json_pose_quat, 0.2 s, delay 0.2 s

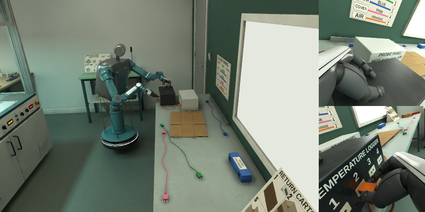R 606 -139 54, 75 39 -53, 48 -87 4, 9, tips 15 31 124, 15 64 125, 7 45 63. L 690 -80 135, 12 -85 -52, -99 -12 -2, 12, tips 16 -28 125, 15 -67 126, 6 -43 75. Base. Camera 1394 -2172 867, -33 86 -39, 94 33 -5
{"right": {"position": [0.606, -0.139, 0.054], "rotation": [0.103, -0.845, -0.229, -0.472], "gripper": 0.009, "thumb": [0.015, 0.031, 0.124], "index": [0.015, 0.064, 0.125], "middle": [0.007, 0.045, 0.063]}, "left": {"position": [0.690, -0.080, 0.135], "rotation": [0.318, 0.651, -0.580, 0.373], "gripper": 0.012, "thumb": [0.016, -0.028, 0.125], "index": [0.015, -0.067, 0.126], "middle": [0.006, -0.043, 0.075]}, "base": [0.000, 0.000, 0.000]}

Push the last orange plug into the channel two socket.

{"right": {"position": [0.608, -0.137, 0.052], "rotation": [0.104, -0.844, -0.231, -0.473], "gripper": 0.000, "thumb": [0.019, 0.063, 0.110], "index": [0.022, 0.030, 0.109]}, "left": {"position": [0.690, -0.081, 0.123], "rotation": [0.318, 0.657, -0.580, 0.363], "gripper": 0.013, "thumb": [0.008, -0.026, 0.123], "index": [0.014, -0.067, 0.125]}}
